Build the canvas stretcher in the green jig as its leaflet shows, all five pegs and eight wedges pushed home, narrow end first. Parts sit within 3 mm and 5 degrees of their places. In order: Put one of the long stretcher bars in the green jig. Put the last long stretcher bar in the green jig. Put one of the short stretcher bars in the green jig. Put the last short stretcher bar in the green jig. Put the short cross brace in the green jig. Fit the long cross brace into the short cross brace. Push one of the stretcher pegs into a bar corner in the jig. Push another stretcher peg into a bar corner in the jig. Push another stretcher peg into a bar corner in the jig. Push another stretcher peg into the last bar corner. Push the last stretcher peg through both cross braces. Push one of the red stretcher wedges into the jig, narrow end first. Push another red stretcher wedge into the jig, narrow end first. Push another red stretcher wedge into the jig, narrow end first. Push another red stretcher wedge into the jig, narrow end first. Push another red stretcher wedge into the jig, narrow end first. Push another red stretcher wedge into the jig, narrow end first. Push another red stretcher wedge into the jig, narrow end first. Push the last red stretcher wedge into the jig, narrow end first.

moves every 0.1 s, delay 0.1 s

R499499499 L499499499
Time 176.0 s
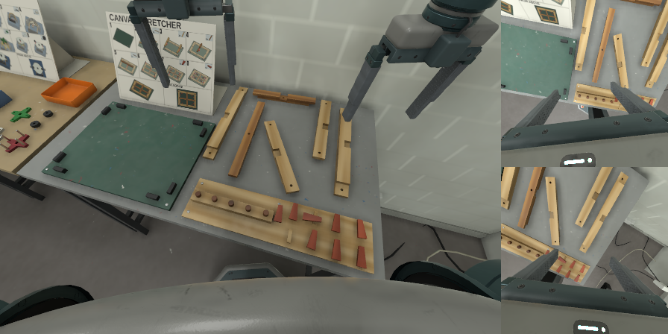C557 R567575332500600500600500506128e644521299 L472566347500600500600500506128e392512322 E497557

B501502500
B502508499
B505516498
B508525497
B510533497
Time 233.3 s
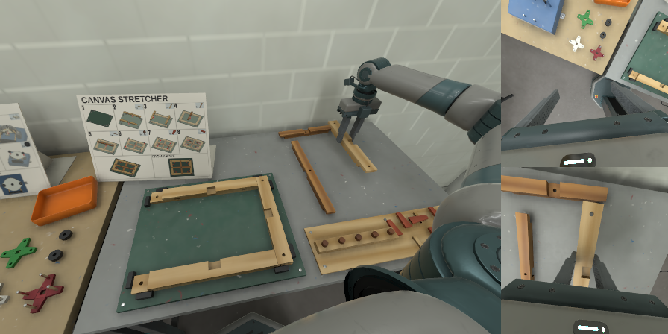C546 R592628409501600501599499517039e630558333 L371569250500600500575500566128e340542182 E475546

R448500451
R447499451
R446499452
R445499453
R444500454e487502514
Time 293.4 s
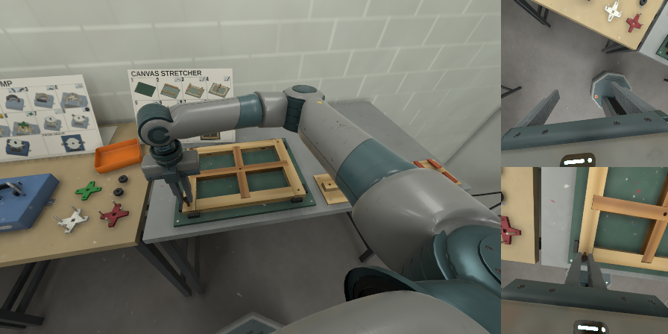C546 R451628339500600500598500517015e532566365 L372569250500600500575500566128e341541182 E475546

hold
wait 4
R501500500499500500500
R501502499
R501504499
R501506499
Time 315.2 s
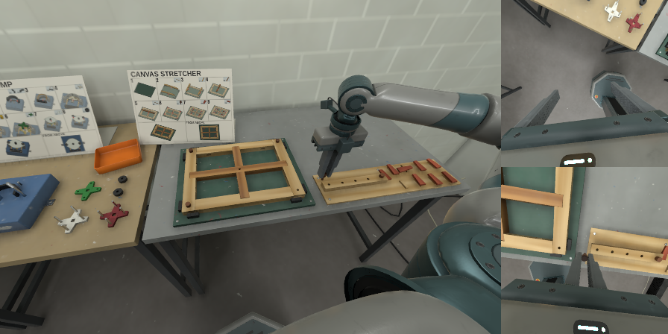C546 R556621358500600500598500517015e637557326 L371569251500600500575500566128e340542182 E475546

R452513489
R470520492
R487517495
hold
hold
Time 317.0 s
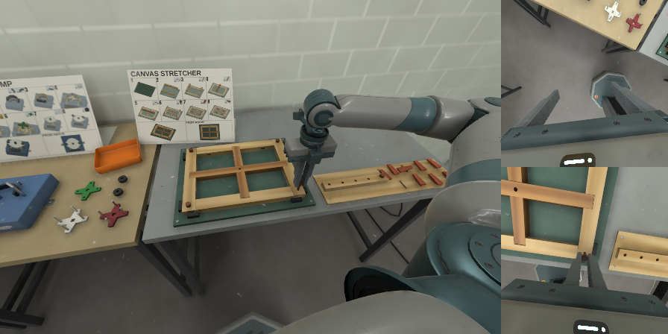C546 R540628354500600500598500517015e624561340 L371569250500600500575500566128e341542182 E475546

R501505499
R501506499
R500507499
R500507499
R500506498
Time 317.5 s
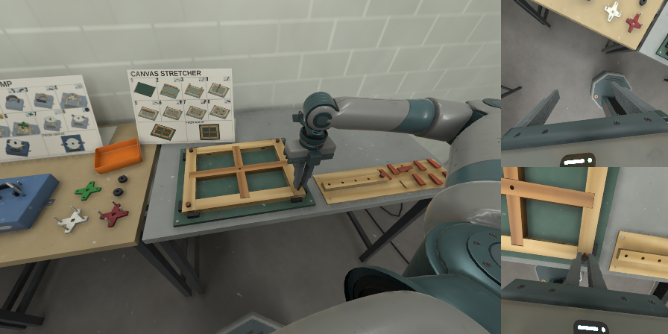C546 R540630355500600499598500517015e624562340 L371569250500600500575500566128e341542182 E475546

hold
R500500499
R500499499
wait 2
R500504499
R500509499
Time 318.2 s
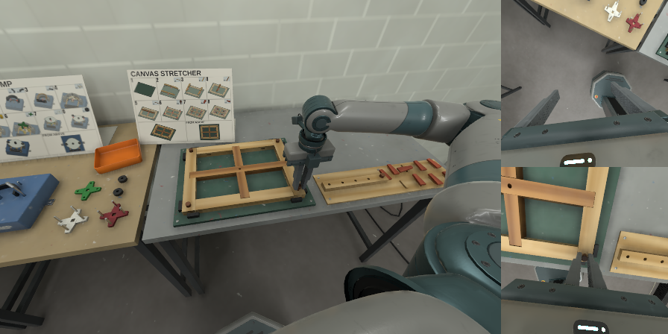C546 R540631354500600499598500517015e623563340 L371569250500600500575500566128e341542182 E475546

R501511499
R501510500
R501506500
hold
R501503500
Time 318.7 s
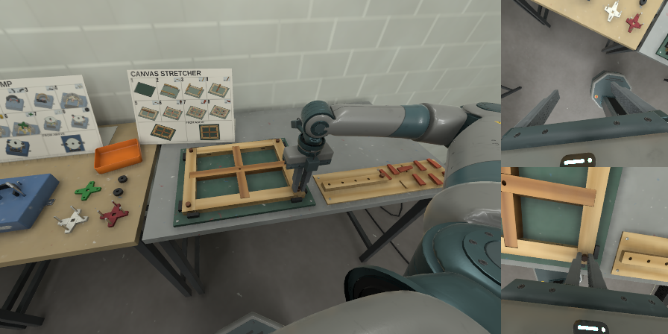C546 R540635354500600499598500518015e623564340 L371569250500600500575500566128e341542182 E475546

hold
hold
R501503500500500500518
hold
hold
R501501499
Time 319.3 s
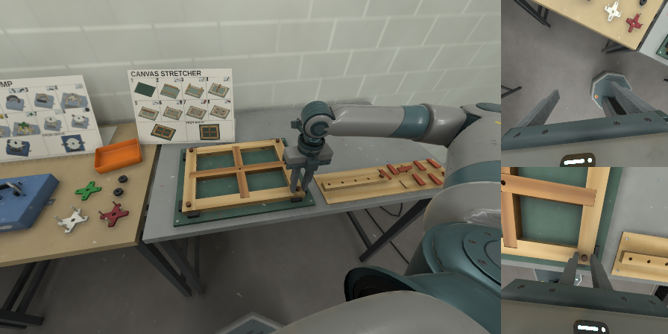C546 R540635355500600499598500518033e623564340 L371569251500600500575500566128e341542182 E475546

hold
hold
R501487499
R503476500
R515476502
R530485505
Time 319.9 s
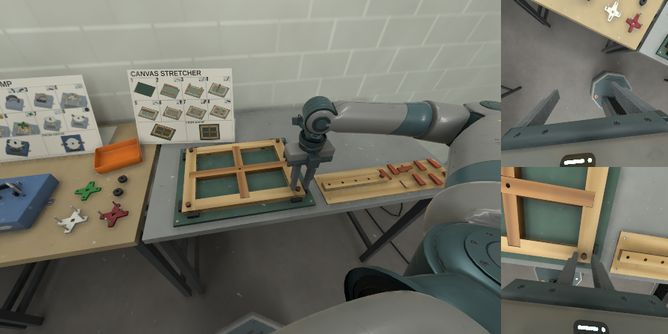C546 R540631355500600499598500518033e624563340 L371569250500600500575500566128e341542182 E475546

R546495508
R557498511
R563499512
R565499512
R565500512
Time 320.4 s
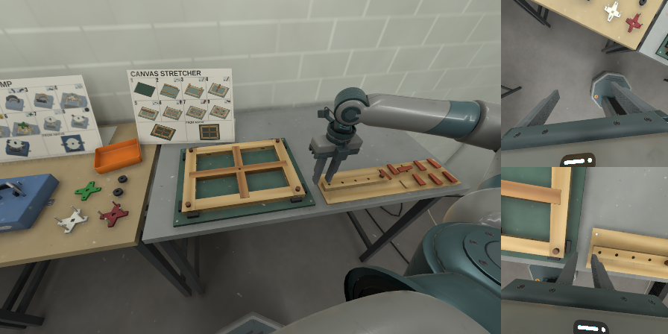C546 R561628359499600499598501518033e637558326 L371569250500600500575500566128e340542182 E475546

R565500512
R565499513
R565499513
R564499512
R564499512e514492470
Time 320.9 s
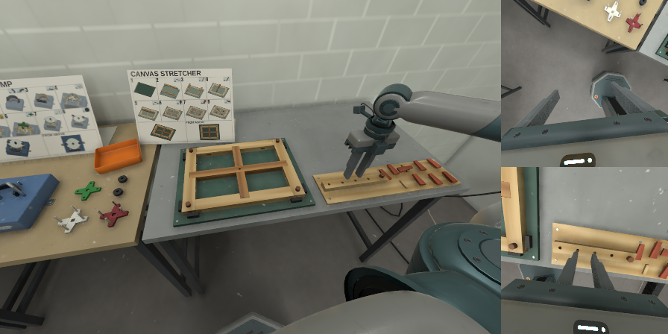C546 R589629365499600499598501518033e649552307 L371569251500600500575500566128e340542182 E475546

R564499512e512494472
R562500512e509496477
R551503509501500499500
R537506506
R521505503501500499500
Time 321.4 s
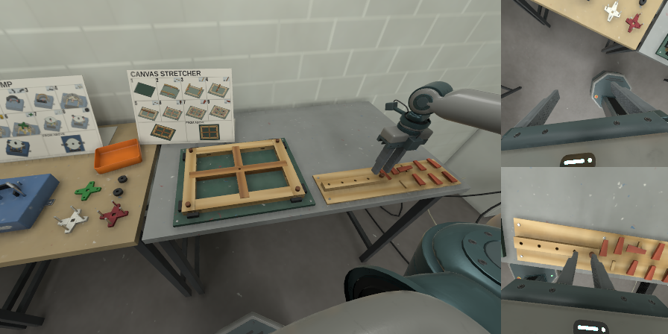C546 R614629370499600499598501518033e653549296 L371569251500600500575500566128e340542182 E475546

hold
hold
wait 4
R499499499
hold
hold
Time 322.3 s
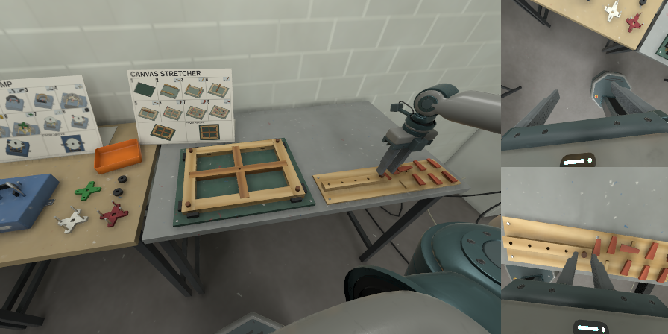C546 R618631371500600500598500518033e654549295 L371569251500600500575500566128e340542182 E475546

hold
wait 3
R500504499
R500510499
R500514499
R500513499
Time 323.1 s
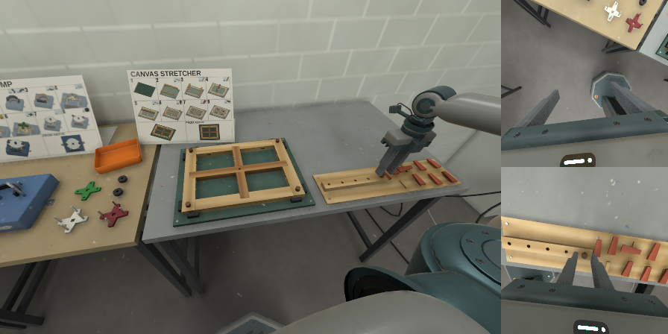C546 R618633371500600500598500518033e653549295 L371569251500600500575500566128e340542182 E475546

R500509498
hold
hold
hold
R500499499500500500478
hold
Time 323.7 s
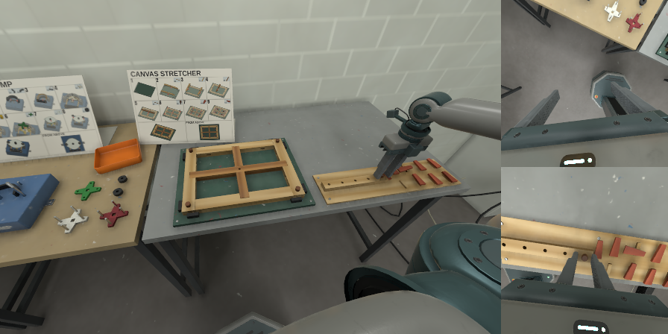C546 R618636371500600500598500518033e653549296 L371569251500600500575500566128e340542182 E475546

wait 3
R500499499500500500495
hold
hold
R500483499
R499468499
R492459500501500500500
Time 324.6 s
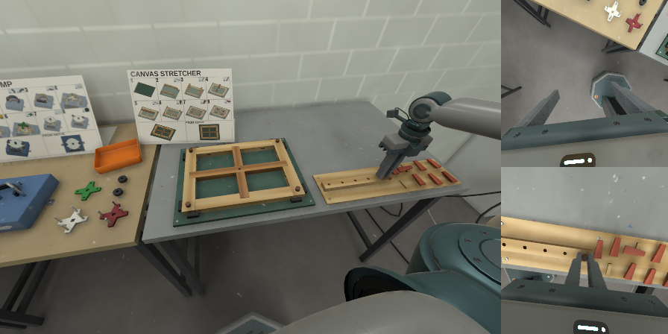C546 R618635371500600499598500518015e653549296 L371569251500600500575500566128e340542182 E475546

R481462500
R462474502
R445486503
R434495504
R430499503
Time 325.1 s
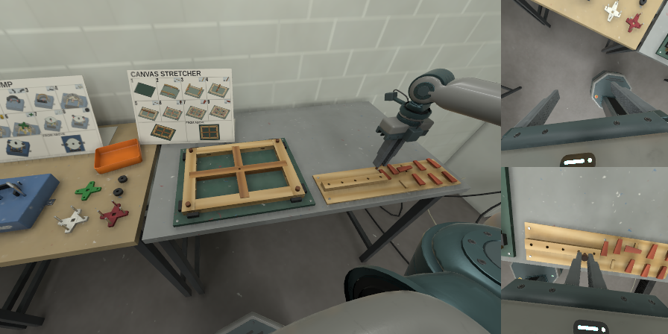C546 R607621372500600500598500518015e652549300 L371569251500600500575500566128e340542183 E475546

R430499503
R430499503
R430499503e470512550
R430499503
R430499503
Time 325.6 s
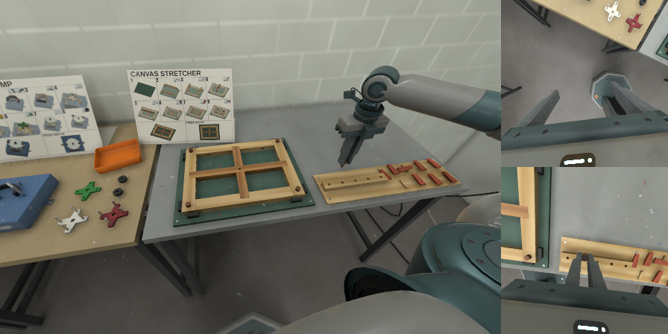C546 R576621373500600500598500518015e642555319 L371569251500600500575500566128e340542182 E475546

R430499503
R430499504
R430499503e449510547
R430499503e446506545
R430499503
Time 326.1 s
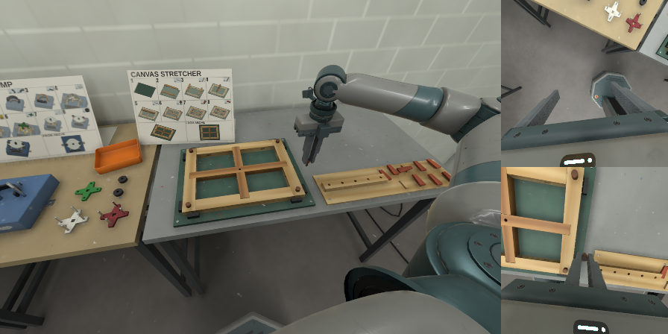C546 R546622375500600500598500518015e623561340 L371570250500600500575500566128e341542182 E475546

R430499503
R430499504
R430499504
R431499504
R432501503
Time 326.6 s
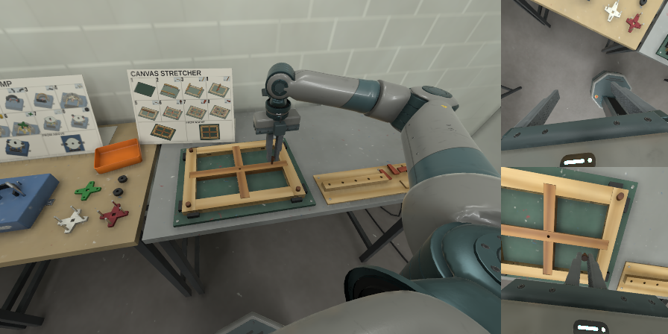C546 R516621377500600500598500518015e598563357 L371569250500600500575500566128e341541182 E475546

R436504502
R451513501e454506512
R470520501
R487517501
R497509500
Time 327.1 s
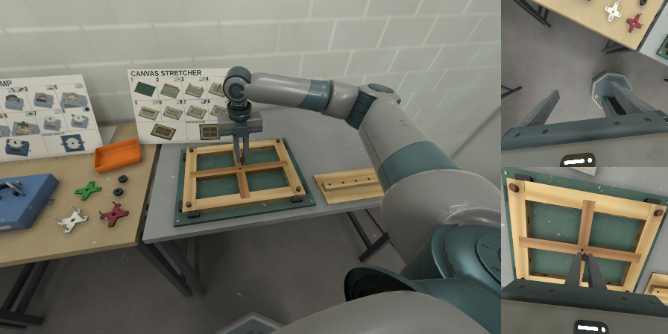C546 R491625378501600500598499518015e575565364 L372569250500600500575500566128e341542182 E475546

hold
hold
hold
hold
hold
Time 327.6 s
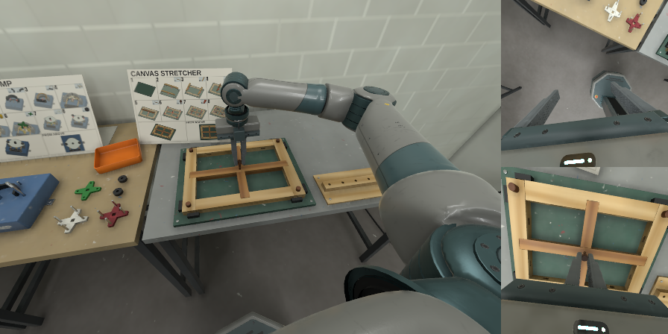C546 R490627378500600500598500518015e574567364 L371569250500600500575500566128e341542182 E475546

R502499500
R503499500
hold
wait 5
R501501499499500500500
R500503499
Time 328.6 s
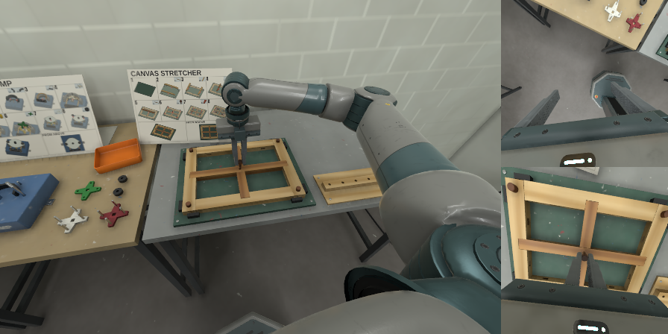C546 R490627378500600500598500518015e574567364 L371569250500600500575500566128e341542182 E475546

R500505499
R500506500
R501507500
R502508499
hold
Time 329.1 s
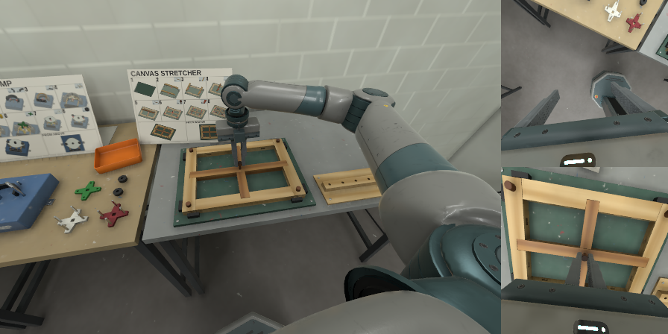C546 R490630379500600499598500518015e574568364 L371569250500600500575500566128e341542182 E475546

R502503499
hold
hold
hold
R501504500
R501508500
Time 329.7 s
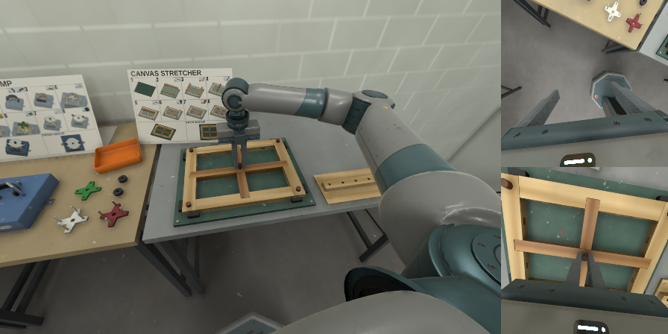C546 R490631378500600499598500518015e574569364 L371569250500600500575500566128e341542182 E475546

R501511499
R501510500
R501507500
hold
hold
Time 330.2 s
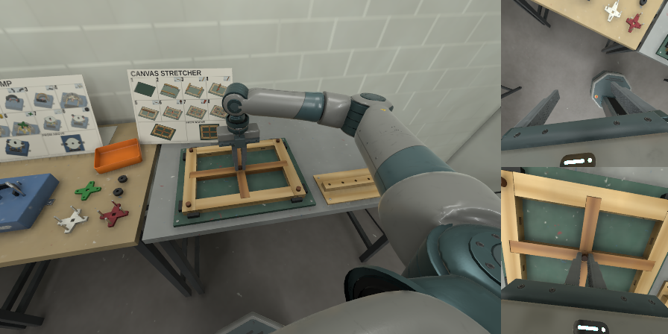C546 R490635379500600499598500518015e574570364 L371569250500600500575500566128e341542182 E475546

hold
R501503500499500500518
hold
R501501499
hold
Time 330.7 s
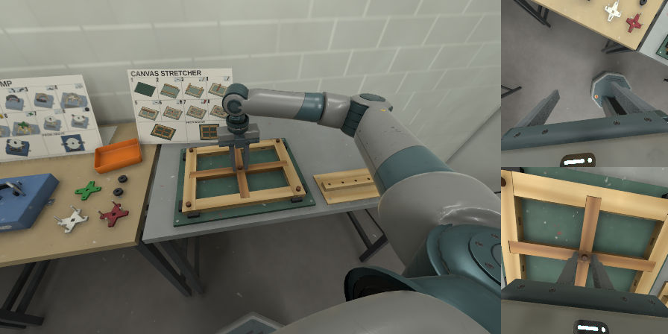C546 R490635379500600498598500518033e574571364 L371569250500600500575500566128e341542182 E475546

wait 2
R501487499
R504476499
R517475500
R534485500
R551495501500499500500
